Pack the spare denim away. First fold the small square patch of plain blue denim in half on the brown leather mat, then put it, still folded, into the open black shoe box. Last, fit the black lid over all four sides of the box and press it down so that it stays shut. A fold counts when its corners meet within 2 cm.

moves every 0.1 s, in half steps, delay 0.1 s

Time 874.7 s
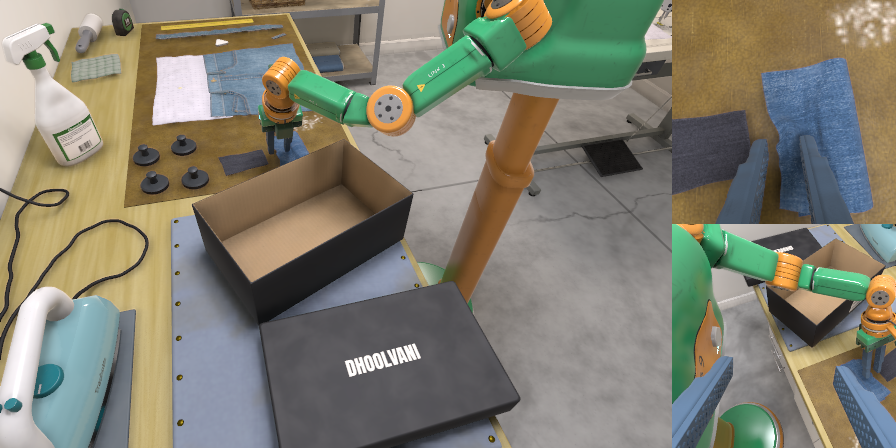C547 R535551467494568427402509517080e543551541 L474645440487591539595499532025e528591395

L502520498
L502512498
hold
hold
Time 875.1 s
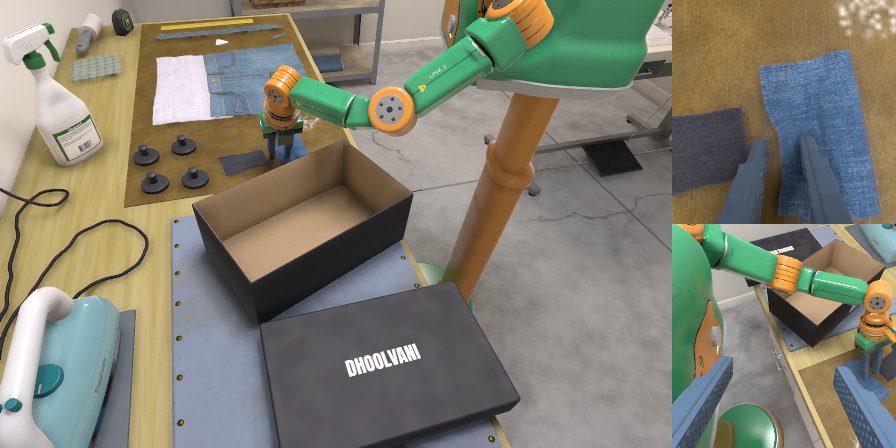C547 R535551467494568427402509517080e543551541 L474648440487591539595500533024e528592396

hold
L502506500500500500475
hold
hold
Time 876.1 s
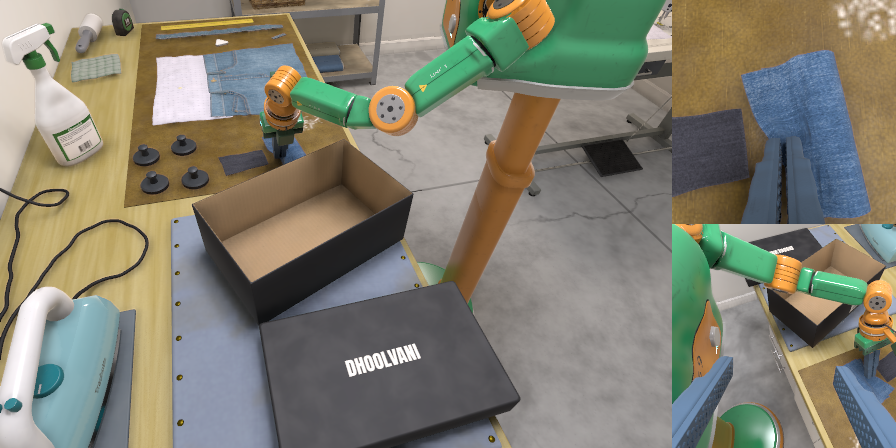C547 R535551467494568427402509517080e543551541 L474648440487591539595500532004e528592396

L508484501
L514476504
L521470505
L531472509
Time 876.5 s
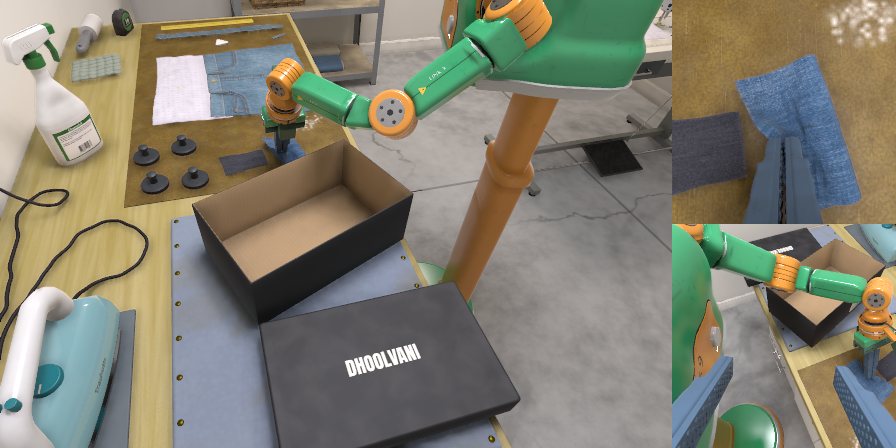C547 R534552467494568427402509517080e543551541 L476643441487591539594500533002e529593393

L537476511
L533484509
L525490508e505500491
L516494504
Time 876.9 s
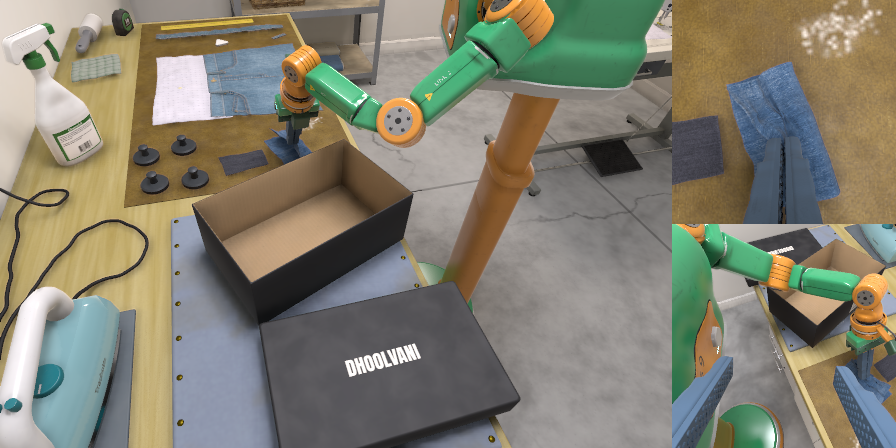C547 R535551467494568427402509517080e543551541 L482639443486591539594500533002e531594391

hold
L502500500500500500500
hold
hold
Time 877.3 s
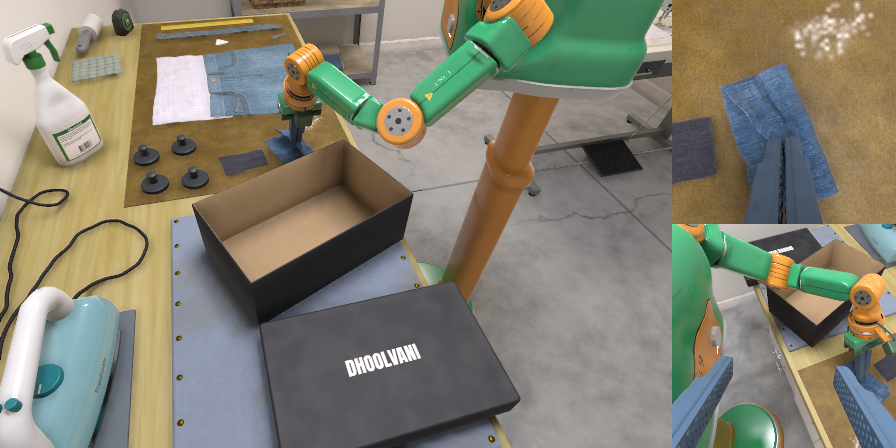C547 R535551467494568427402509517080e543551541 L483639443487591539595500533002e532594390

hold
L497504495500492500500
L489508494500484500500
L481514491500478502500
L477518489500474502500
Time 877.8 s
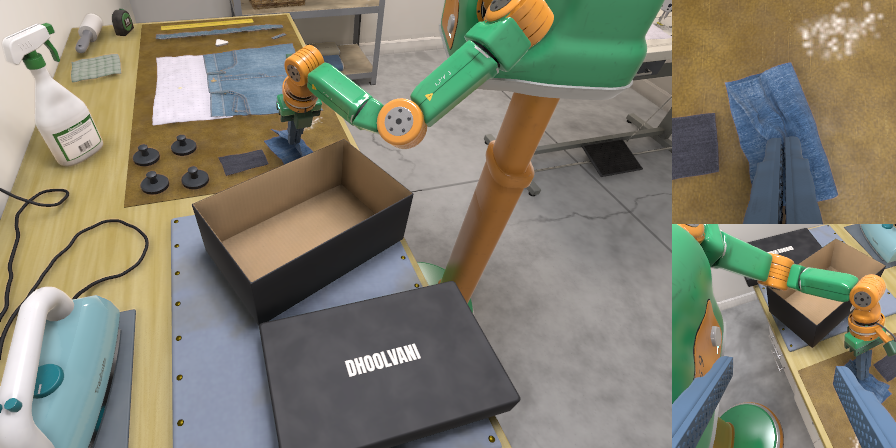C547 R535551467494568427402509517080e543551541 L482640443485591538593499538002e532594391

L481518491500478500500
L487516494500486500500
L493516495500492502500
L497516493
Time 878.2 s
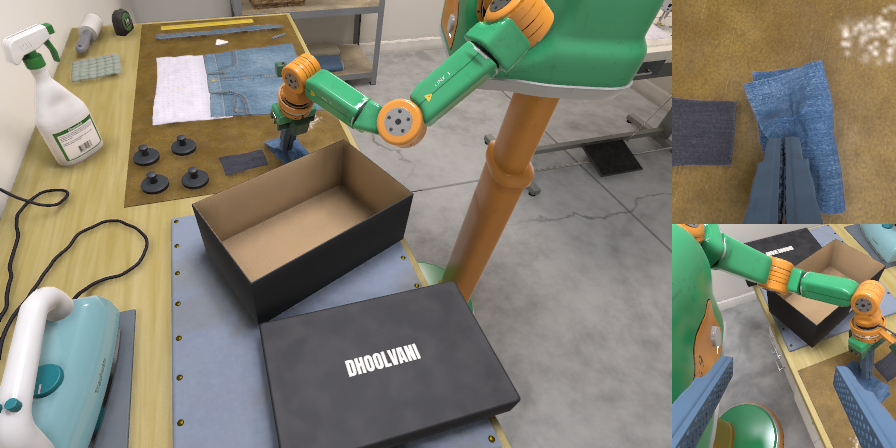C547 R535551467494568427402509517080e543551541 L477644441480591535586499551002e532595393

L499510496
hold
L502500498
hold
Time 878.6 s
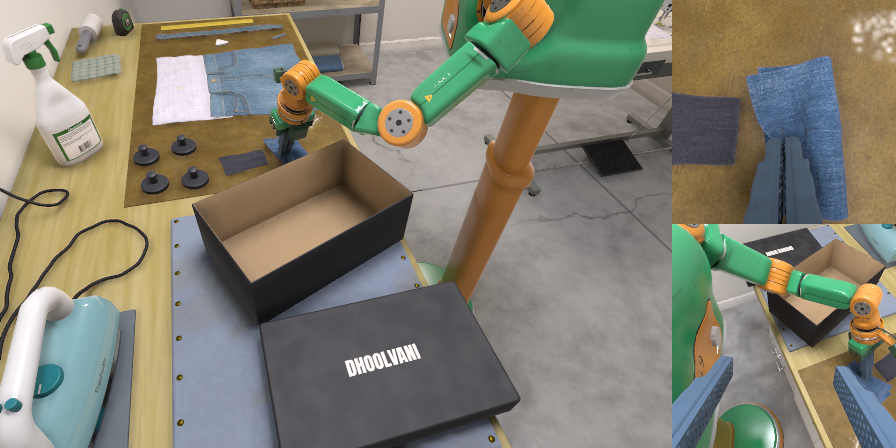C547 R535551467494568427402509517080e543551541 L476646440478591535585500553002e533596393

L502500498500500500514
hold
hold
hold
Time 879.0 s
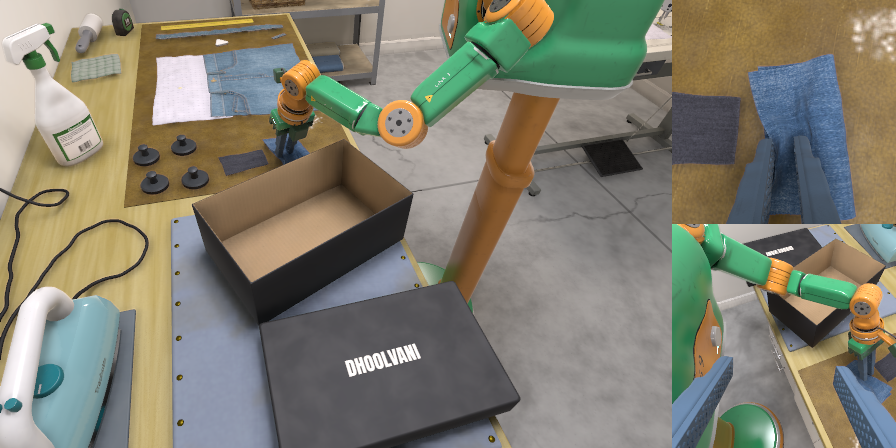C547 R535551467494568427402509517080e543551541 L476646440478591535585500553016e533596393

L500498498
hold
L500494498
L500482498
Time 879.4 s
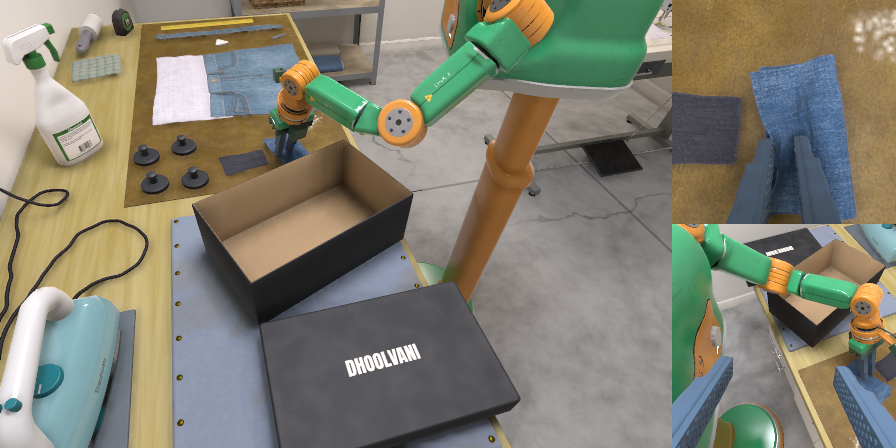C547 R535551467494568427402509517080e543551541 L476646440478591535585500553016e532595393

L502472498
L506462501
L512452502
L524446501
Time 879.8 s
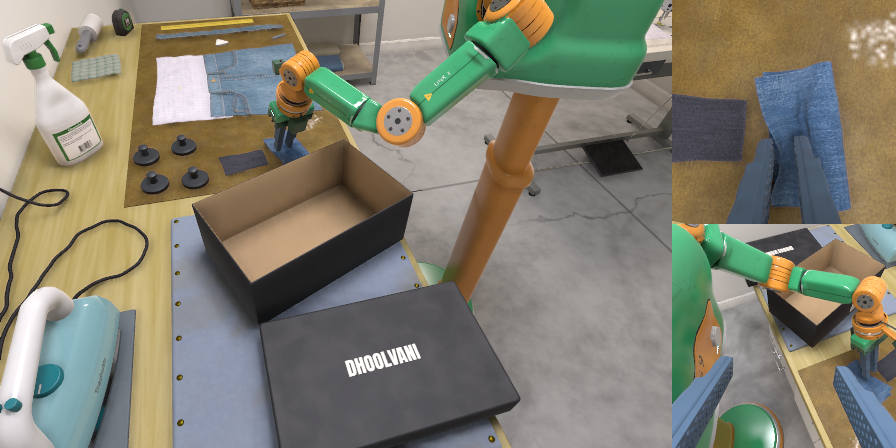C547 R535551467494568427402509517080e543551541 L476640440478591535585500553016e532594392

L532444501
L530454500
L522470499
L512486500
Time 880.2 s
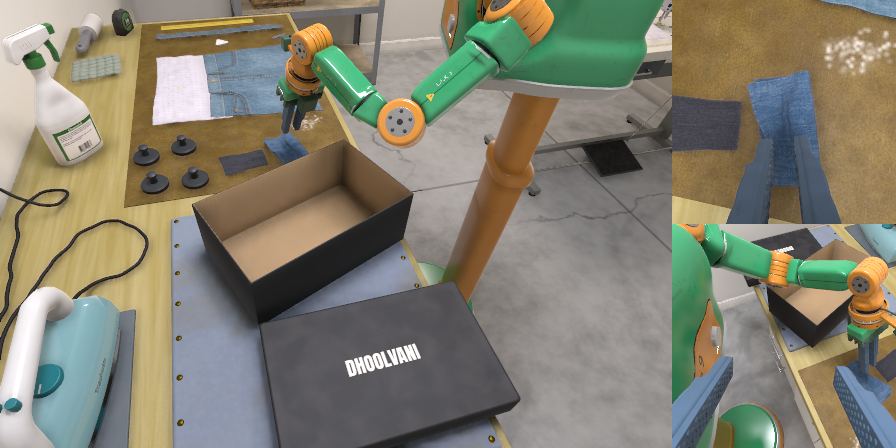C547 R535551467494568427402509517080e543551541 L481629440478591535585501553016e531593389

hold
hold
hold
L495510507
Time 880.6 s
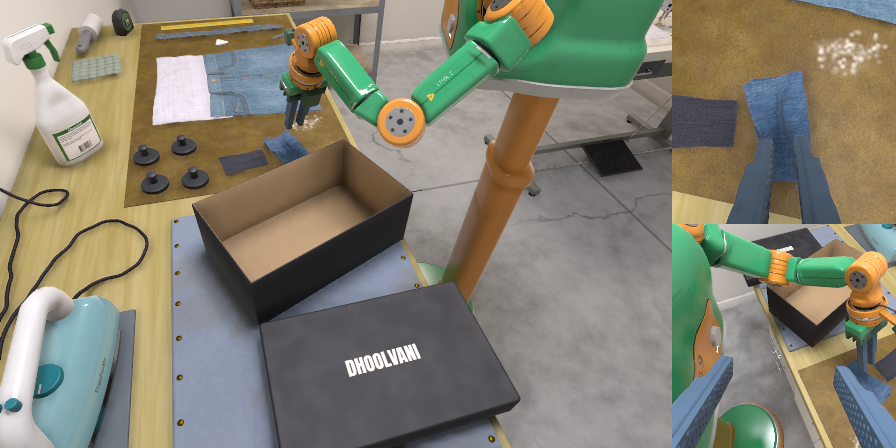C547 R535551467494568427402509517080e543551541 L483627440478591535585500553016e531593389

L486524516
L474540525
L463550529
L463552531
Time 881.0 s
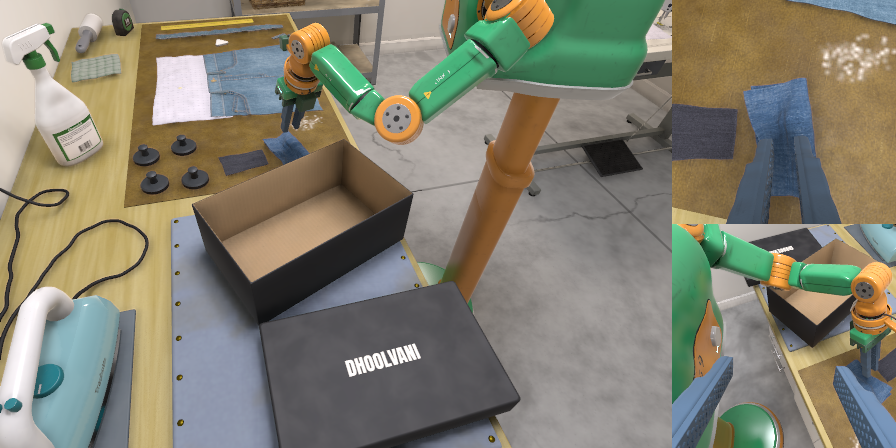C547 R535551467494568427402509517080e543551541 L478634444479591535585499553016e529593395

L468546528
L479538517
L491532509
L497526506
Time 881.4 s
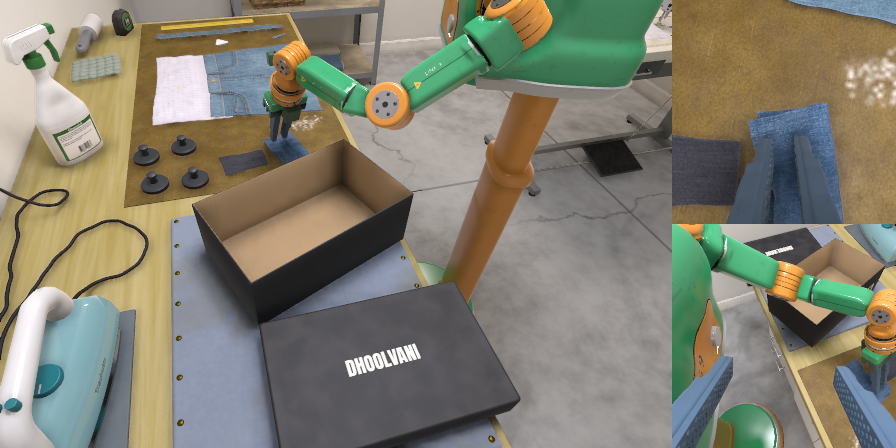C547 R535552467494568427402509517080e543551541 L472643450479592535585499552016e528592401

L497522506500500502500
L495512507
L492500511
L495480509
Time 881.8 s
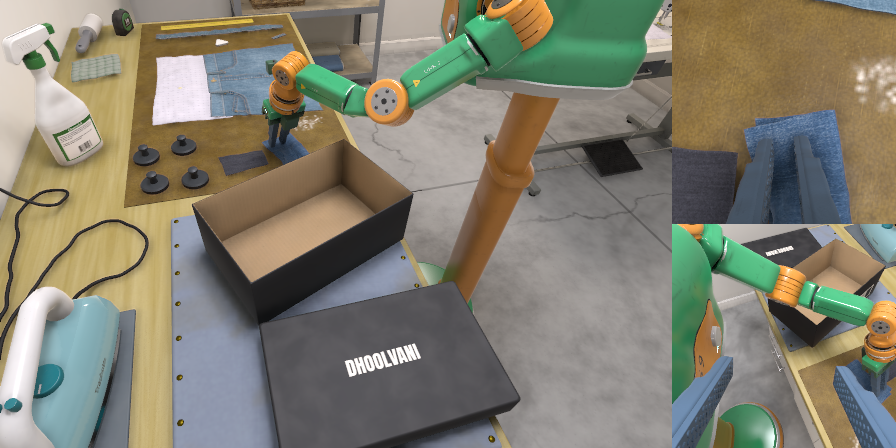C547 R535551467494568427402509517080e543551541 L471647452479591534585500552016e527592405

L502464502e491488493
L517458494e497496475
L534456489
L555458484
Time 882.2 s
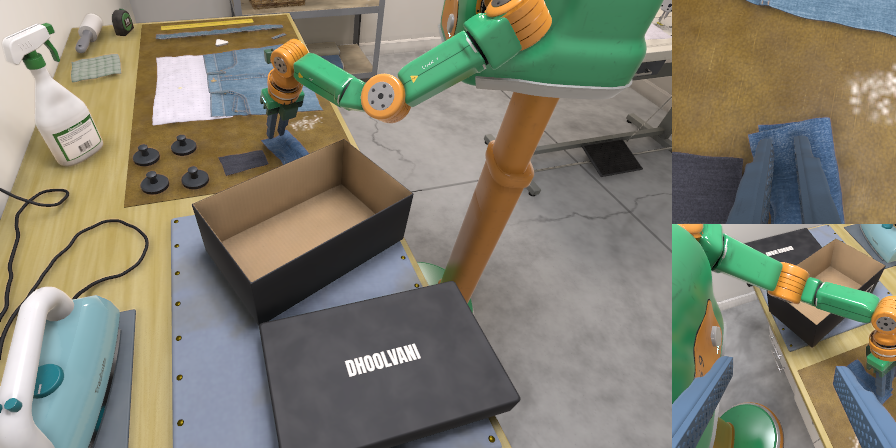C547 R535551467494568427402509517080e543551541 L471641452478591534585500553016e526591403

L567462481e531528470
L559472482e527524482
L540482488
L521492493
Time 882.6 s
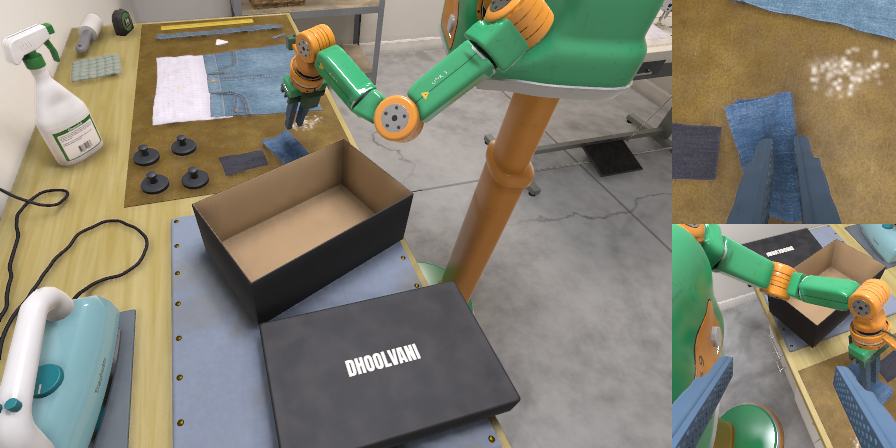C547 R535551467494568427402509517080e543551541 L483633449477591535585501553016e532596396

L508498497
hold
hold
L502514498498500498514
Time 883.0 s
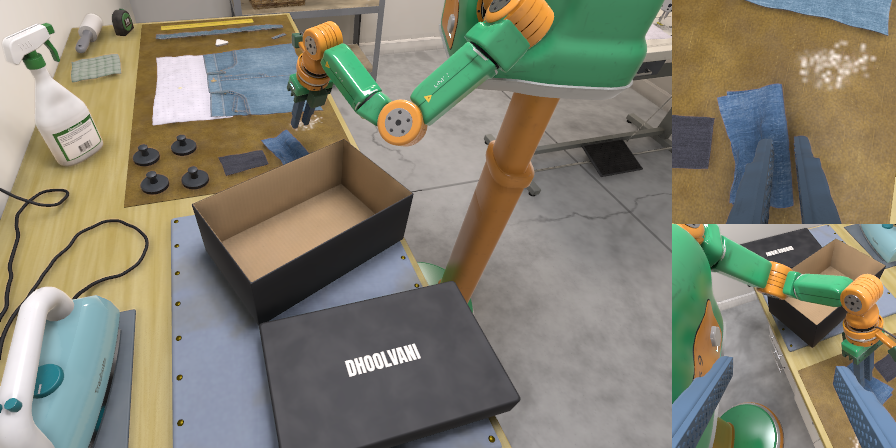C547 R535551467494568427402509517080e543551541 L485632448478591534585500553016e533596395

L500528500e506510513
L500540502496498497500e513516522
L500544502e515518524
L500538500498498500500e514514518
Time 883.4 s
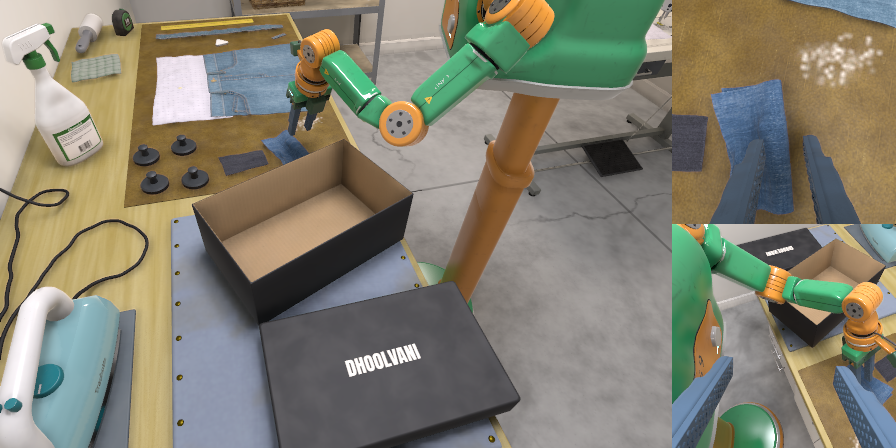C547 R535551467494568427402509517080e543551541 L485637448480592533585500553030e534598397

L502528498e512510514
L502522498e510508512
L502522498e509508509
L502522498e507508509
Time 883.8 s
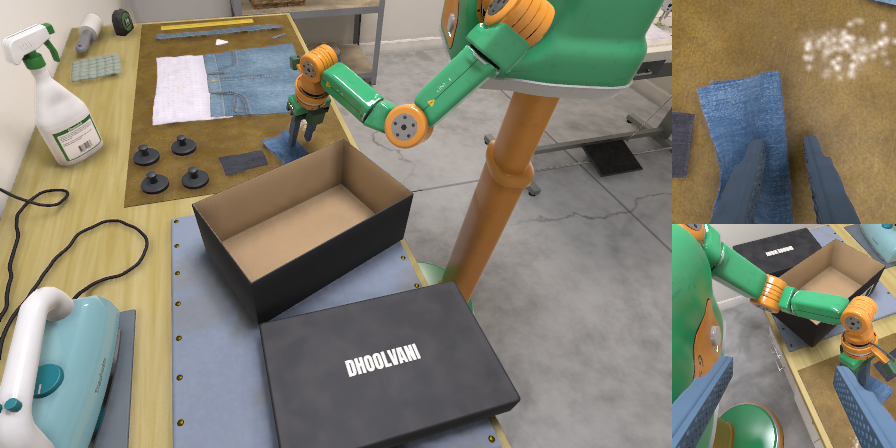C547 R535551467494568427402509517080e543551541 L485644449480593532584500554030e537601401

L502520498e507508509
L502512498
hold
hold
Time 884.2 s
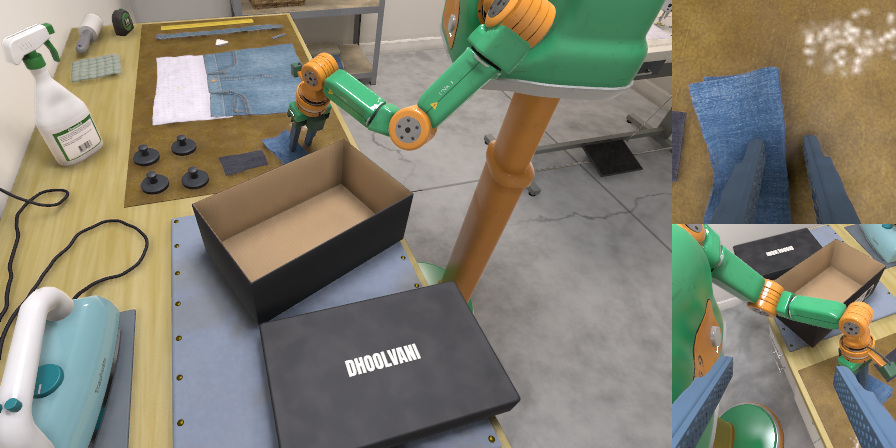C547 R535551467494568427402509517080e543551541 L485648448479592532584500554030e539602402

hold
L502506498498500498470
hold
hold
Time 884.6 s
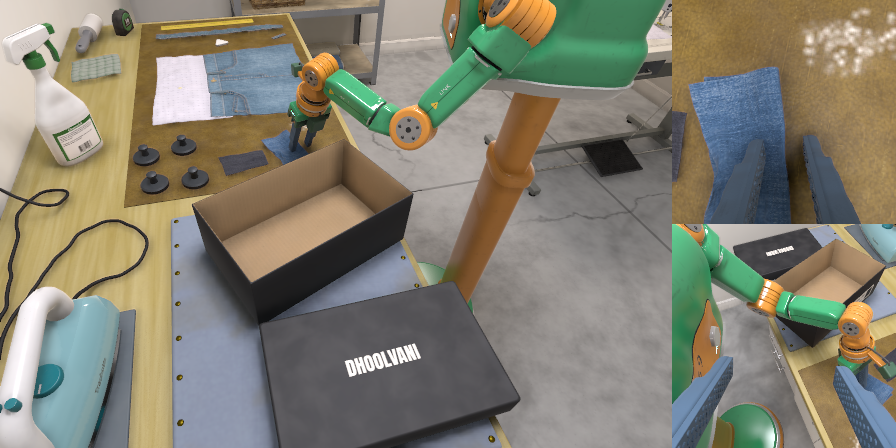C547 R535551467494568427402509517080e543551541 L485648448479593531584501554025e539602402

hold
hold
hold
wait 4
L499490496
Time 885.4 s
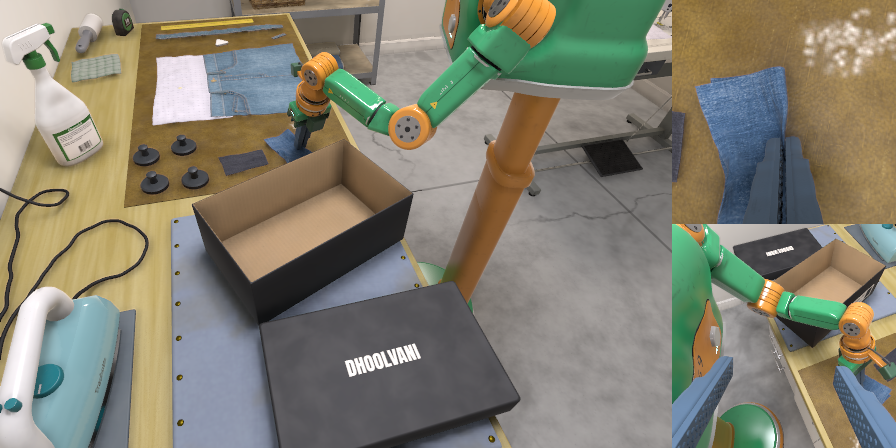C547 R535551467494568427402509517080e543551541 L485648449479593531584501554002e539602402

L495472493
L491454493
L491442491
L495436489500502500500
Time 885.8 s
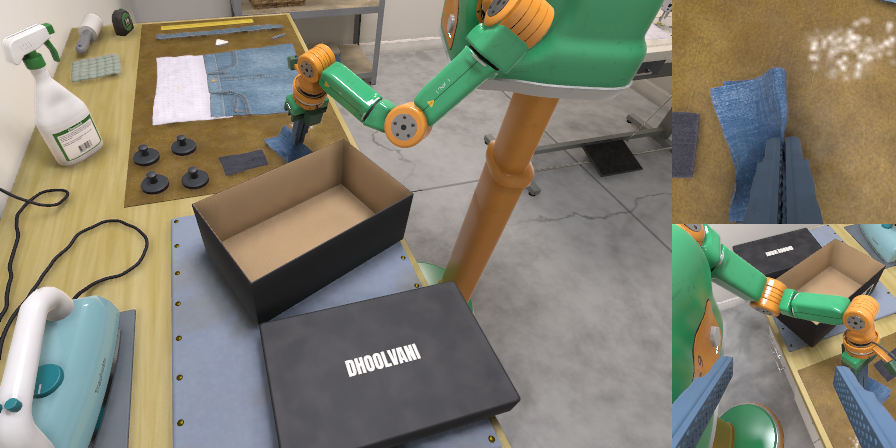C547 R534552467494568427402509517080e543551541 L483642448480593531584500554002e536601402

L498434486500504500500
L505422480500508500500
L510408475498512498500
L514400470498514498500e460450482
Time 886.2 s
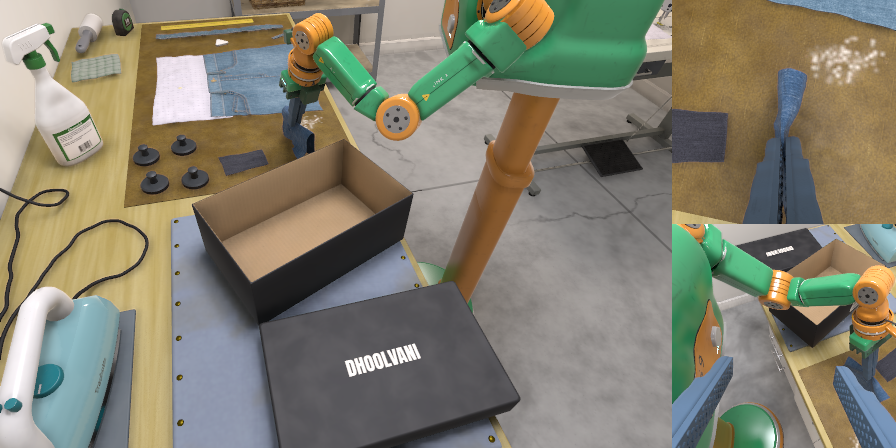C547 R535551467494568427402509517080e543551541 L482627445480593532586501551002e532597401

L515398468498516498500e456430455
L518400462496516497500e459414435
L521406452496516497500e472410429
L523418437499518496500e490418428
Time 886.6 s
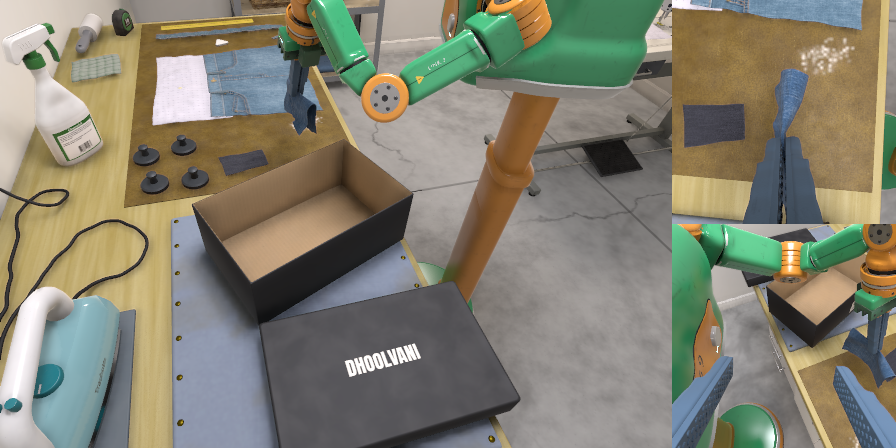C547 R535551467494568427402509517080e543551541 L485606438484594531591502541002e523583393

L524434421499518496500e509430426
L524458404498518498500e530446419
L525478396498516498500e546460418
L526492393498514498500e555464423
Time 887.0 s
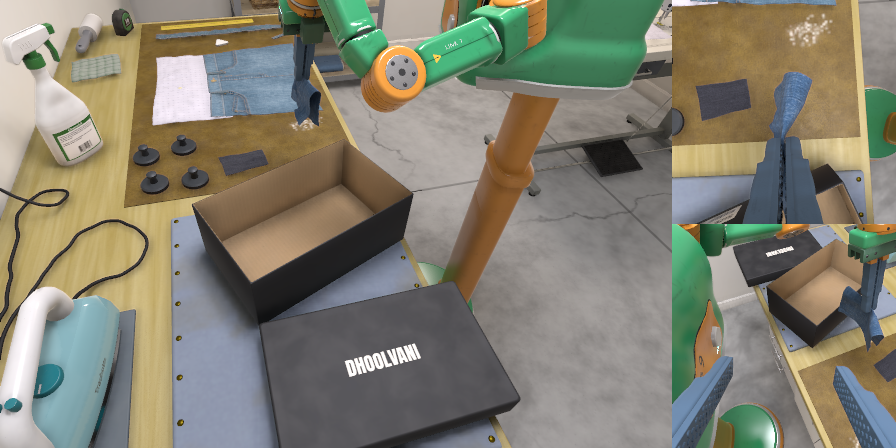C547 R535551467494568427402509517080e543551541 L489592422489594531596501529002e525568376

L524498392496514497500e558462434
L524500392496514497500e558466446
L524502392498514498500e555472457
L523510394496514497500e547482468
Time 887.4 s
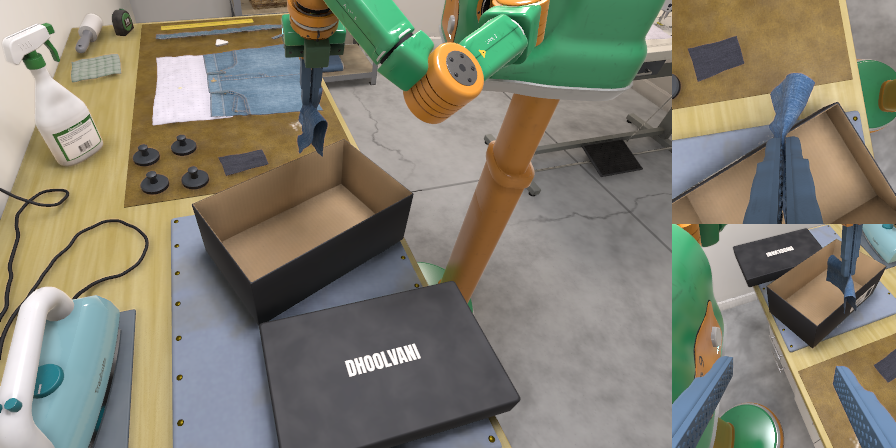C547 R535551467494568427402509517080e543551541 L494591399494595531598501518002e537561361

L522520400496514499500
L519544424496510499500
L513568449496506499500
L508582475496504499500
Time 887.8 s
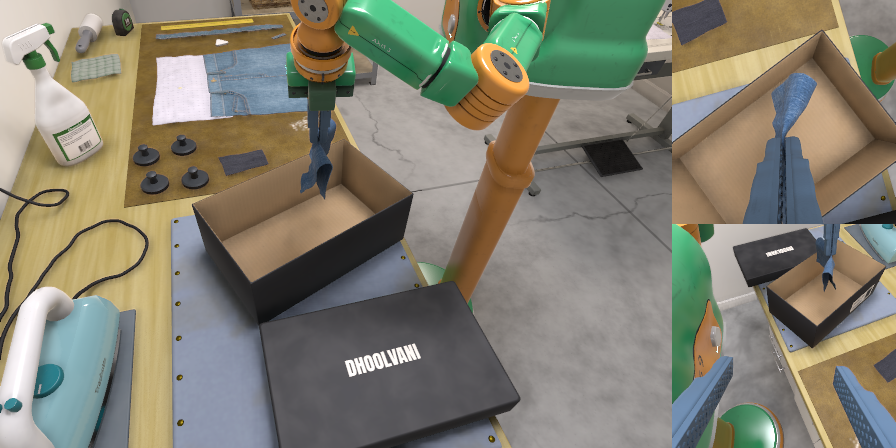C547 R535551467494568427402509517080e543551541 L498598377497595531600500508002e548560355

L503580490
L502564498
L502544500498500502500
L502520502
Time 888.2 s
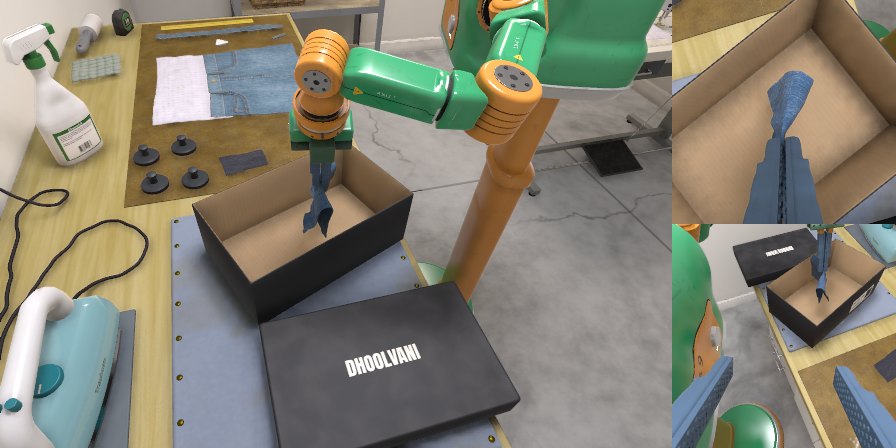C547 R535551467494568427402509517080e543551541 L498612375498595530600500507002e550562354

hold
hold
L504500501
hold
